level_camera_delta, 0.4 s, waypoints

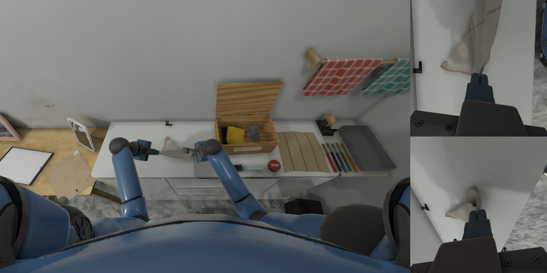R -48 755 364, -34 89 31, 20 39 -90, 2. L -264 752 371, 36 88 32, -17 40 -90, 2. Base. Head 0 58. Camera 882, 0 85 53, 100 0 0

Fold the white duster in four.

R501451499511507513501 L499452495511494489502 B500500500
